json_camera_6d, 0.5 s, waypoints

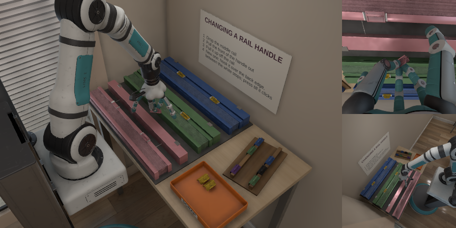R -65 -25 1306, 6 70 72, 27 -70 66, 2, tips 0 -7 146, 89 -29 145, 7 7 148, -5 8 147, -89 -29 146. Base. Camera 942, -3 -73 -68
{"arm": {"position": [-0.065, -0.025, 1.306], "rotation": [-0.960, -0.154, 0.232, 0.272, -0.702, 0.658], "gripper": 0.002, "thumb": [0.000, -0.007, 0.146], "index": [0.089, -0.029, 0.145], "middle": [0.007, 0.007, 0.148], "ring": [-0.005, 0.008, 0.147], "little": [-0.089, -0.029, 0.146]}, "base": [0.000, 0.000, 0.000]}

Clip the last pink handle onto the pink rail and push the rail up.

{"arm": {"position": [-0.169, -0.063, 1.355], "rotation": [-0.813, -0.373, 0.447, 0.577, -0.616, 0.537], "gripper": 0.000, "thumb": [0.000, 0.005, 0.139], "index": [0.089, -0.029, 0.145], "middle": [0.001, -0.003, 0.140], "ring": [0.005, -0.004, 0.137], "little": [-0.090, -0.029, 0.145]}, "base": [-0.001, -0.001, 0.000]}
